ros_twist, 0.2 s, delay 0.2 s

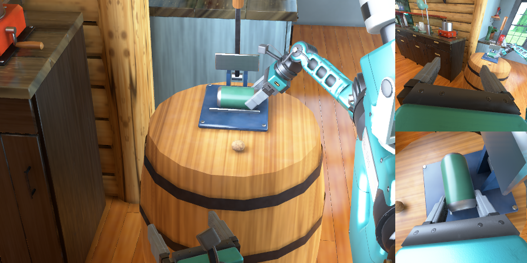R 300 -719 51, 66 -4 -75, -6 -100 0, 63. L 391 92 284, 48 -88 -7, -88 -47 -7, 94. Camera 285 769 943, 10 -82 -57, -99 -11 -1

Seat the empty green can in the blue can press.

right_twist: {linear: {x: 0.000, y: 0.000, z: 0.000}, angular: {x: 0.00, y: 0.00, z: 0.00}}
right_gripper: {position: 0.075}
left_twist: {linear: {x: 0.000, y: 0.000, z: 0.000}, angular: {x: 0.00, y: 0.00, z: 0.00}}
left_gripper: {position: 0.094}
